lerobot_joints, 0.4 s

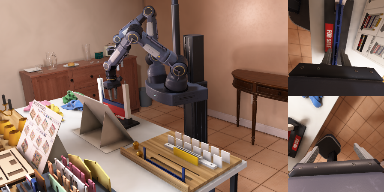R joints 4 -6 -30 120 -24 56 10, 269 -412 297, 0 0 -100, -52 -85 0, 110. L joints -26 57 11 92 144 -49 172, 434 -56 167, 0 0 -100, 93 36 0, 28. Torso joints 586. Base. Camera 865 1778 737, -32 -90 -29, -93 35 -7
{"right_j1.pos": 3.6, "right_j2.pos": -5.7, "right_j3.pos": -29.7, "right_j4.pos": 119.6, "right_j5.pos": -23.6, "right_j6.pos": 56.2, "right_j7.pos": 9.9, "right_grip.pos": 100, "left_j1.pos": -25.6, "left_j2.pos": 56.6, "left_j3.pos": 11.4, "left_j4.pos": 92.1, "left_j5.pos": 144.0, "left_j6.pos": -49.4, "left_j7.pos": 171.6, "left_grip.pos": 25, "t1.pos": 586.4, "forward.pos": 0.0, "left.pos": 0.0, "turn_left.pos": 0.0}

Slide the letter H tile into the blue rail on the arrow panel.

{"right_j1.pos": 3.5, "right_j2.pos": -5.7, "right_j3.pos": -29.7, "right_j4.pos": 119.5, "right_j5.pos": -23.6, "right_j6.pos": 56.2, "right_j7.pos": 10.0, "right_grip.pos": 100, "left_j1.pos": -21.5, "left_j2.pos": 46.7, "left_j3.pos": 13.7, "left_j4.pos": 91.8, "left_j5.pos": 147.1, "left_j6.pos": -60.1, "left_j7.pos": 164.2, "left_grip.pos": 25, "t1.pos": 586.3, "forward.pos": 0.2, "left.pos": 0.1, "turn_left.pos": 0.0}
